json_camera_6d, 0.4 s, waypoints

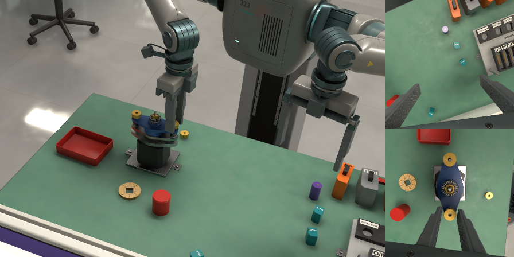R -49 -14 1472, -8 78 62, 49 -51 71, 32. L 257 50 1243, -8 78 62, 83 40 -40, 128. Camera 1051, 8 -78 -62
{"right": {"position": [-0.049, -0.014, 1.472], "rotation": [-0.870, -0.359, 0.338, 0.486, -0.510, 0.709], "gripper": 0.032}, "left": {"position": [0.257, 0.050, 1.243], "rotation": [0.555, -0.477, 0.682, 0.828, 0.397, -0.396], "gripper": 0.128}}

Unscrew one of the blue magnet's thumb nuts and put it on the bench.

{"right": {"position": [-0.047, -0.013, 1.471], "rotation": [-0.996, -0.054, -0.068, -0.020, -0.621, 0.784], "gripper": 0.000}, "left": {"position": [0.257, 0.050, 1.243], "rotation": [0.555, -0.481, 0.678, 0.828, 0.395, -0.398], "gripper": 0.128}}
